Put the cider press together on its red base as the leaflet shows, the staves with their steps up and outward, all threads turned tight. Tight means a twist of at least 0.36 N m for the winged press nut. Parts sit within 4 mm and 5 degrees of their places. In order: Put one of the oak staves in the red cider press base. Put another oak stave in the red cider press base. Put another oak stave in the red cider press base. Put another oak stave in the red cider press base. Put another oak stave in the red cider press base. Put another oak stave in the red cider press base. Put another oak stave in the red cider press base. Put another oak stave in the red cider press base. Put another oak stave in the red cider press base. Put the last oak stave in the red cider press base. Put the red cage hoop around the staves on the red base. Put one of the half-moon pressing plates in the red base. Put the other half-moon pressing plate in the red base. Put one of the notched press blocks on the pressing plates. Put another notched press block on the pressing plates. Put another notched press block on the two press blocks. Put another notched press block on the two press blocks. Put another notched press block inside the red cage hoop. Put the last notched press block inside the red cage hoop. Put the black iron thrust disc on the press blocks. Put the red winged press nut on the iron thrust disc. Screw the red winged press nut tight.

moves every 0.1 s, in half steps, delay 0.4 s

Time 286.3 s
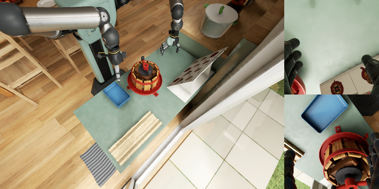C563 R464661370501600500493500600126t500424645i523574647m500574647r477574647e396569350 L559696446500600500600501507109t500564645i523438646m500438647r477438647e546597514

R450508468498510501500
R473504484498506501500
hold
hold
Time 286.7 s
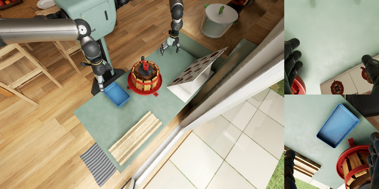C563 R445665357501600500508499600126t500424645i523574647m500574647r477574647e374575344 L559696446500600500600500507109t500564645i523438646m500438647r477438647e546597514

hold
hold
hold
R500498500
